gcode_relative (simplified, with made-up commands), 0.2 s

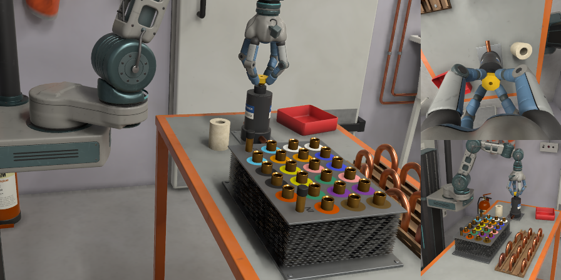R 560 0 177, 0 0 -100, -59 81 0, 31, tips 0 -25 156, 25 0 157, 0 25 157, -25 0 157. Base. Camera 44 -1222 531, 28 88 -38, 96 -28 6

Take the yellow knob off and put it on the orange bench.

G91 G1 X-0.1 Y-0.1 Z0.3 A0.0 B0.1 C23.7 S16.3
